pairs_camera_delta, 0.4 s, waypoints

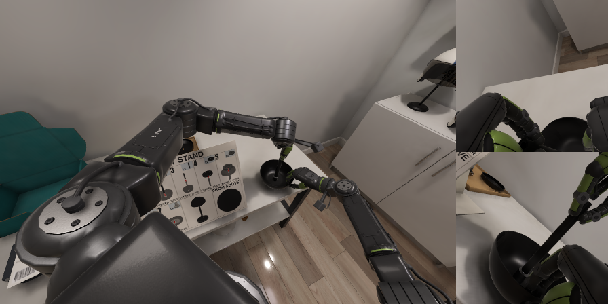R 275 140 726, -22 43 87, -57 -79 24, 0, tips 14 38 124, 23 50 124, 6 52 126, -10 43 56, -22 41 51. L 227 17 672, 0 69 73, -51 62 -59, 5, tips 17 -36 123, 23 -53 124, 6 -59 125, -10 -43 56, -22 -42 51. Base. Head 37 46. Camera 674, 0 -69 -73

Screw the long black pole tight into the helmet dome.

R: position x=+1 y=+1 z=+1 rotation rx=+0.0 ry=+0.3 rz=-0.1 grip=+1 thumb thumb_x=+2 thumb_y=+11 thumb_z=-4 index index_x=-2 index_y=-7 index_z=-3 middle middle_x=-1 middle_y=-6 middle_z=-3 ring ring_x=+0 ring_y=+0 ring_z=+0 little little_x=+1 little_y=-1 little_z=+1 | L: position x=-3 y=+2 z=+2 rotation rx=-0.4 ry=+27.4 rz=+28.2 grip=-5 thumb thumb_x=-4 thumb_y=-11 thumb_z=-3 index index_x=+0 index_y=+1 index_z=-1 middle middle_x=+0 middle_y=+7 middle_z=-3 ring ring_x=+0 ring_y=+1 ring_z=+1 little little_x=+0 little_y=+0 little_z=+0 | base forward=+0 left=+0 turn_left=+0.0
